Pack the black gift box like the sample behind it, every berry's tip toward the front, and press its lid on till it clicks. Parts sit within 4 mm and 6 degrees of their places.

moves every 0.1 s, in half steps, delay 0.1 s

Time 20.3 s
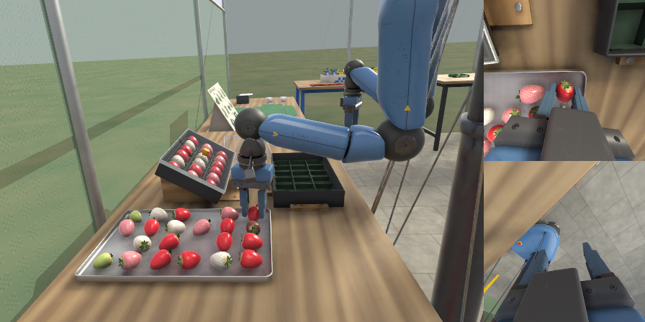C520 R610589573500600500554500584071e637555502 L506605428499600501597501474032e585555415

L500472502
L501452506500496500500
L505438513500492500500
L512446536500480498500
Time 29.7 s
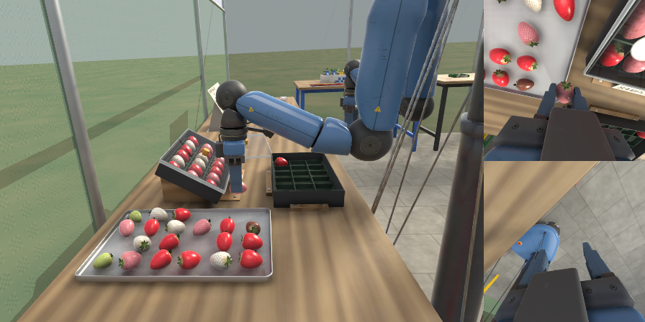C520 R610589573501600500554500584071e637555502 L498590440499600499499501600032e571555418

L567500602502504500500
L565502603
L564502601502502498500
L565500603502502498500
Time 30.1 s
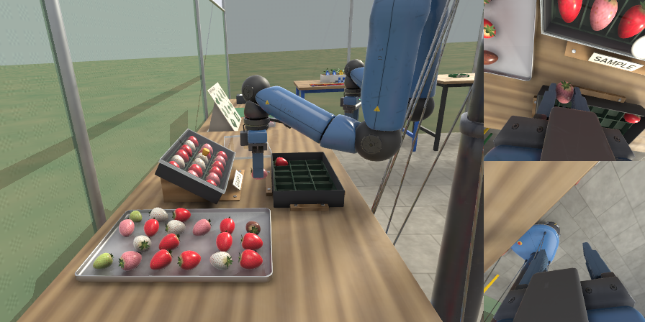C520 R610589573501600500554500584071e637555502 L512590462499600499501501600032e574555418

L563498603502502500500
L565496603502504500500
L565496605
L565498605502502498500
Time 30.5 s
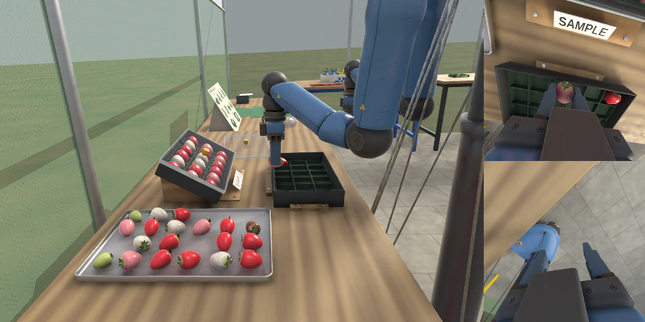C520 R610589573501600500554500584071e637555502 L527590485499600499503501600032e571555423

L565500603
L559506596502502500500
L552512583
L537514560502502500500
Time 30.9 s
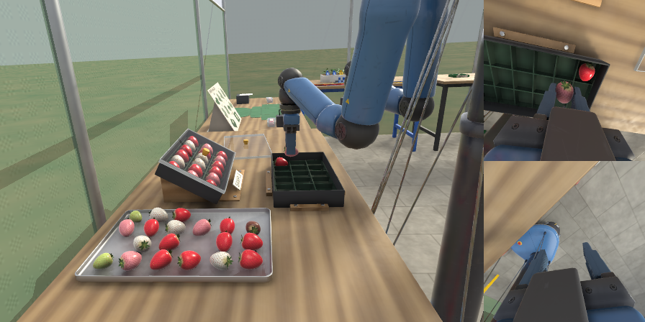C520 R610589573501600500554500584071e637555502 L541590507499600499504501600032e569553435

L522512538
L510508516
hold
hold
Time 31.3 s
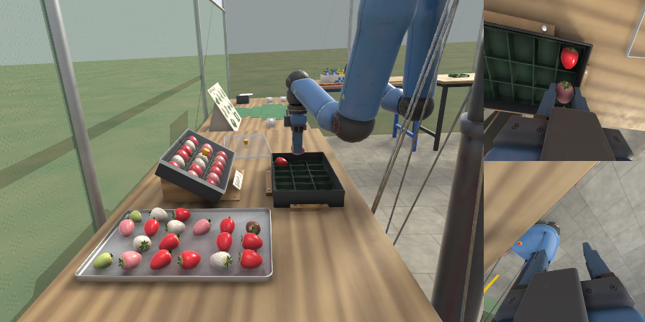C520 R610590573500600500554500584071e637555502 L547593516499600500505500600032e569551441

L500500500
hold
hold
hold
L500516500
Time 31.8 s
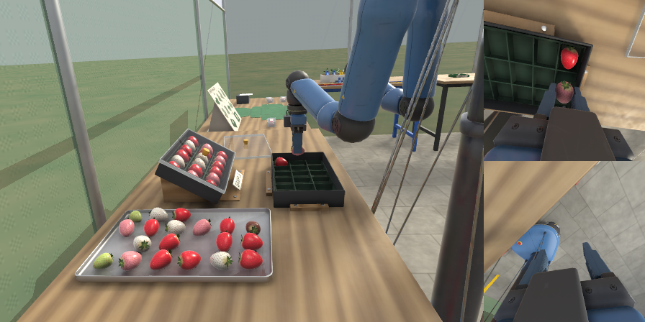C520 R610590573500600500554500584071e637555502 L547593516500600500505500600032e569551441

L500532500
L500538500
L500538500
L500528500
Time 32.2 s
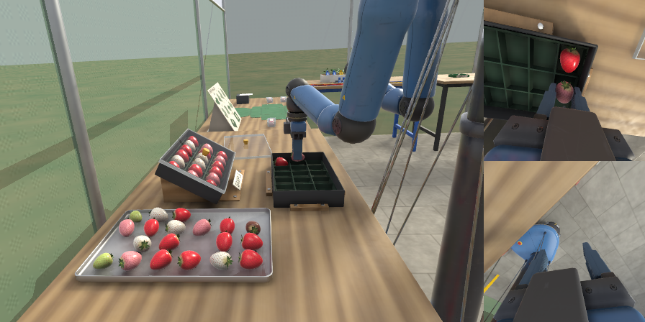C520 R610589573500600500554500584071e637555502 L547600516500600500505500600032e569552440

L500518500
hold
L500502500500500500504
hold
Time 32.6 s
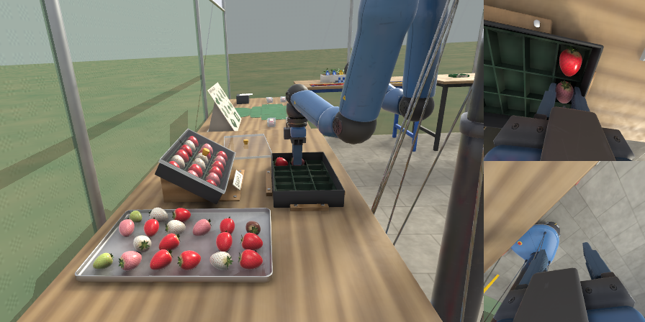C520 R610589573500600500554500584071e637555502 L547603516500600500505500600032e569552440

hold
hold
L502498498
L502486498
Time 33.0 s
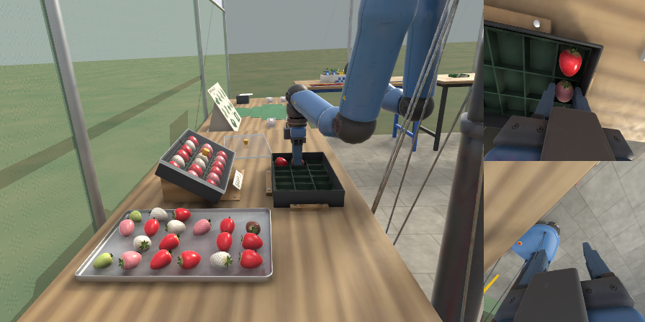C520 R610589573500600500554500584071e637555502 L547603516500600500505500600036e569552440

L500472500
L500454500
L497442497500502500500
L490454482500508500500
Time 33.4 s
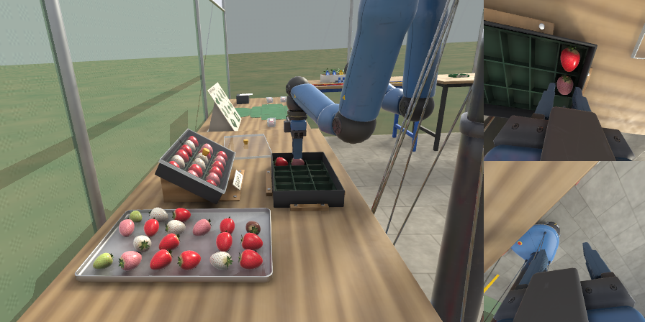C520 R610589573500600500554500584071e637555502 L547596516500600500506500600036e569552440

L480474463498518498509
L464490434498530498500
L450498410500540500500
L443500398500546500500
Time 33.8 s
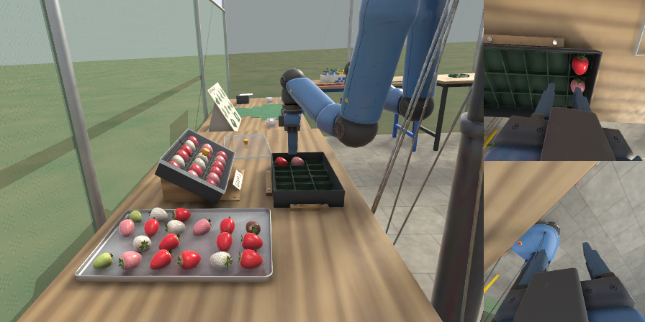C520 R610590573500600500554500584071e637555502 L540590505500600500523500597044e569553436

L442500392498548500500
L442500390498548500500
L440500390500550502500
L440502390500550502500
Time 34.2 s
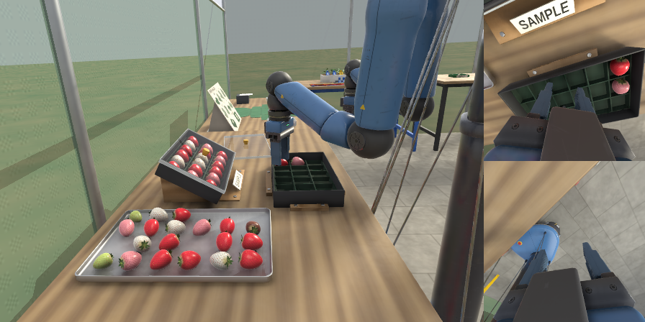C520 R610589573500600500554500584071e637555502 L527590481501600500557499582045e572555422

L440502390498550500500
L438500391498550500500
L438500391498550502500
L439502388498550502500
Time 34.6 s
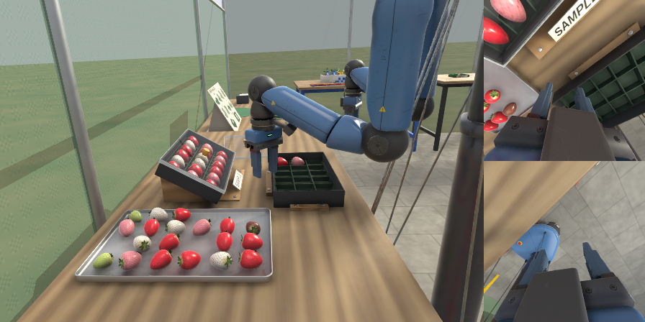C520 R610589573500600500554500584071e637555502 L514590457501600501584499555045e577555415

L439502388498550502500
L438500391498550502500
L438504392496548501500
L442518398496546501500
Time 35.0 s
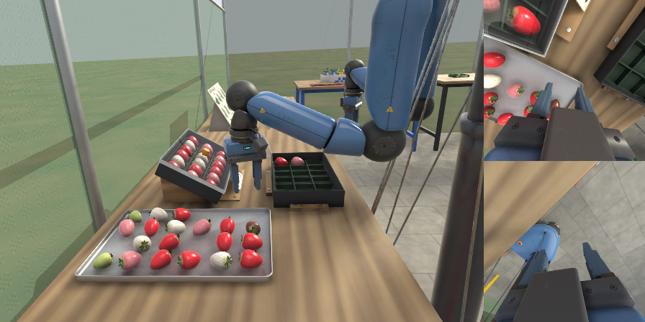C520 R610589573500600500554500584071e637555502 L501590433500600501598500520045e576555416

L448530409498542500500
L463530432498530500500
L477524458498518502500
L488514482
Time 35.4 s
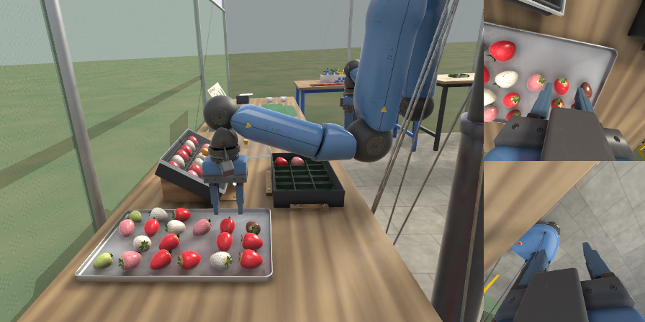C520 R610589573500600500554500584071e637555502 L491596415501600501600499493045e569555416

hold
L500498500
hold
hold
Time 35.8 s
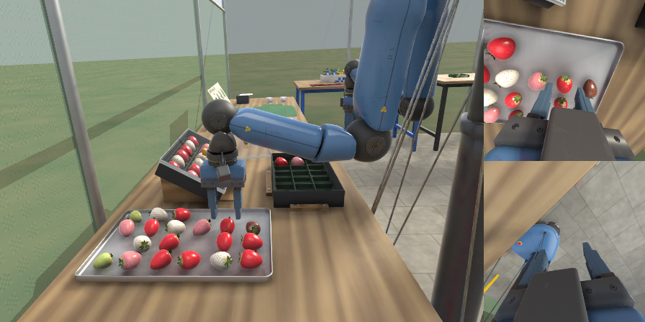C520 R610589573500600500554500584071e637555502 L490597414500600500600500491045e569555416

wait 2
L500514500
L498526502
L498530502
L500526500
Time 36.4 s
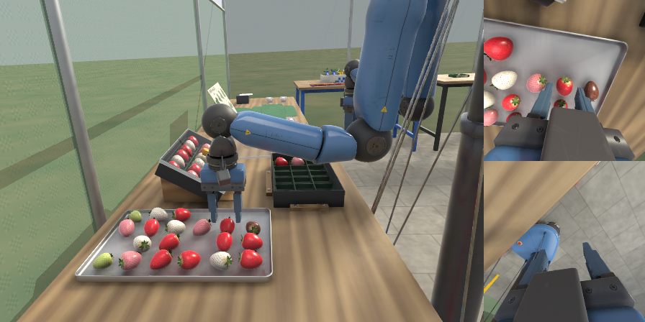C520 R610589573500600500554500584071e637555502 L490600414500600500600500491045e569555416

L502518500
L500512500500500500486
hold
L500500500
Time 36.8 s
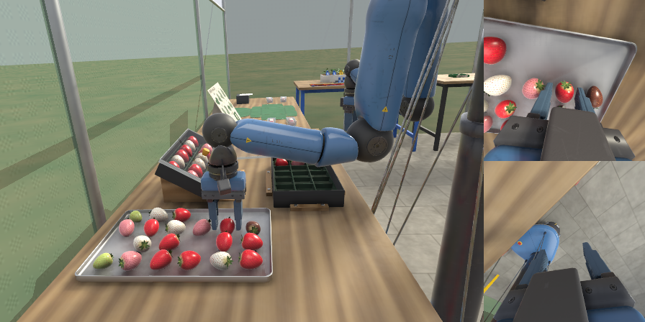C520 R610589573500600500554500584071e637555502 L490605414500600500600500491045e570555416

hold
L500498500
L500486500
L500470500
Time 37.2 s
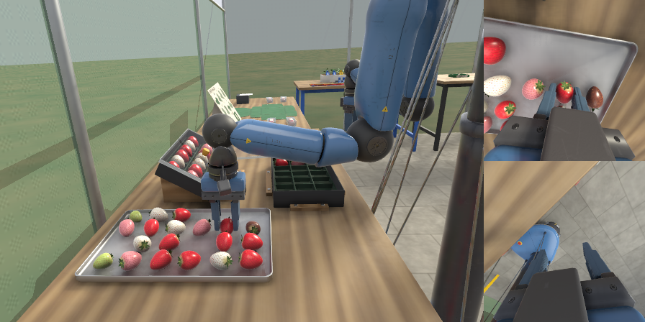C520 R610589573500600500554500584071e637555502 L490605414500600500600500491032e570555416

L505450505500498500500
L511436512500494500500
L524448534500484500500
L539468557500474500500
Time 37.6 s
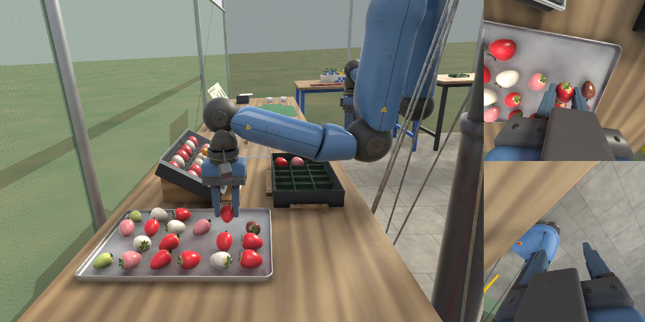C520 R610589573500600500554500584071e637555502 L491595416500600500600500493032e569555416

L556486580500464498500
L567496596502458500500
L573500601502454500500
L573500603502452500500
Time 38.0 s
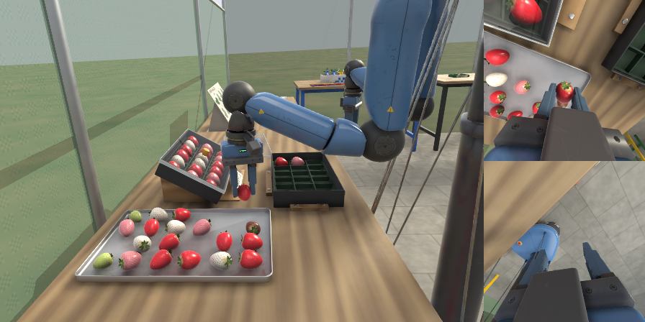C520 R610589573501600500554500584071e637555502 L503590432499600500598501519032e577555416

L571500603502452500500
L571500603502452500500
L571500603502452498500
L571502603502454498500
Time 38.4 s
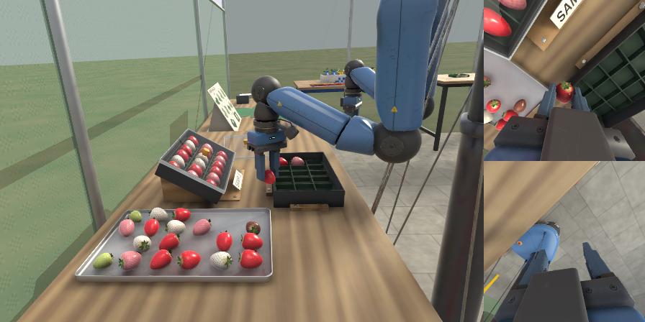C520 R610589573501600500554500584071e637555502 L519590455499600499585501553032e582555412

L571502603502454500500
L573502603502452500500
L573500605502452498500
L571498605502452498500
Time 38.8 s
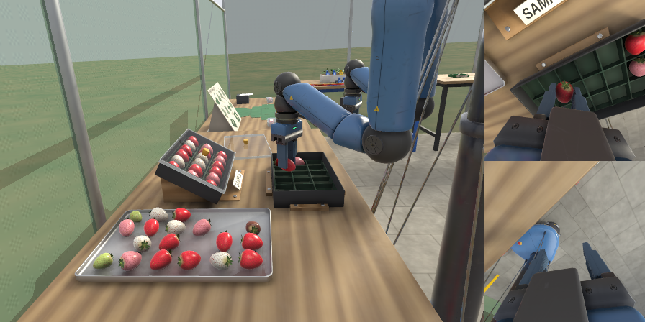C520 R610589573501600500554500584071e637555502 L535590478499600499561501580032e577555414

L571496605502452500500
L571496603502454500500
L568502598502456500500
L559510586502462500500
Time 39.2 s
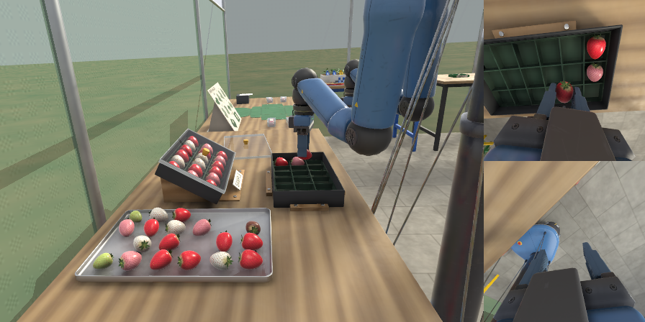C520 R610589573501600500554500584071e637555502 L551590501499600499528501596032e573554428

L542514563502472498500
L525514540502482498500
L512508520
L503502505502498500500
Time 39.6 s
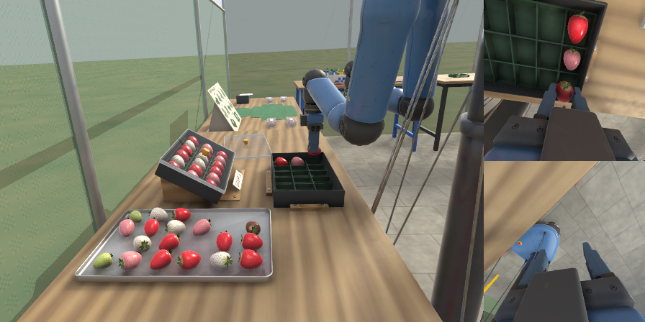C520 R610590573500600500554500584071e637555502 L561592515500600499506501600032e573552438

hold
hold
hold
hold
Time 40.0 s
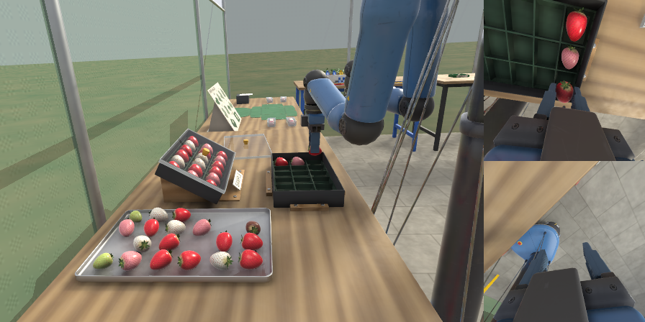C520 R610589573500600500554500584071e637555502 L561593515500600500505500600032e573552439

hold
L500516498500504500500
L500532498500508500500
L500538498
L500538500
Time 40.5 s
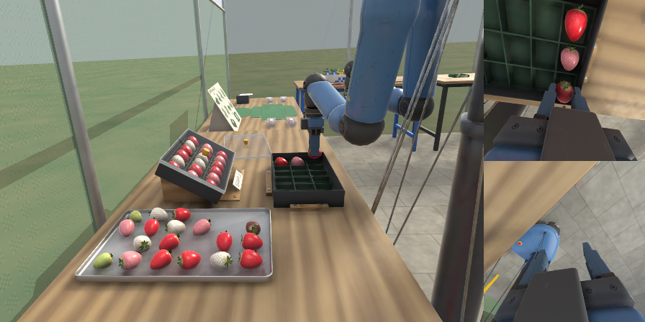C520 R610589573500600500554500584071e637555502 L561596515500600500508500600032e573552438

L500530500
L500518500
L500508500
L500504500500500500504
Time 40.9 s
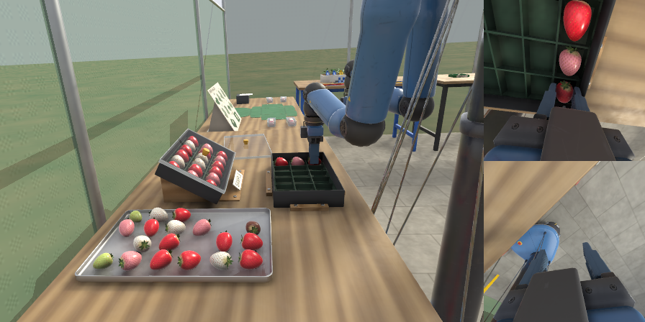C520 R610589573500600500554500584071e637555502 L561603515500600500509500600032e573553437

hold
hold
hold
hold
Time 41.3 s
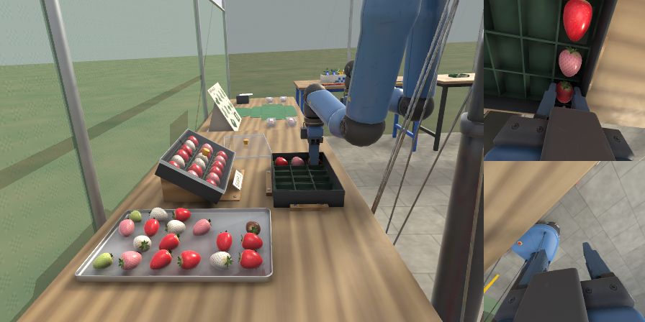C520 R610589573500600500554500584071e637555502 L561604515500600500509500600032e573553437

hold
L500496500
L500486500
L500472500
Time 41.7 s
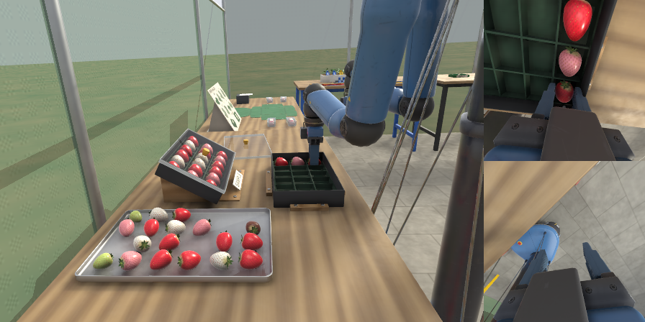C520 R610589573500600500554500584071e637555502 L561603515500600500509500600036e573553437

L500454500
L497442497
L488454484
L475474470500502500509
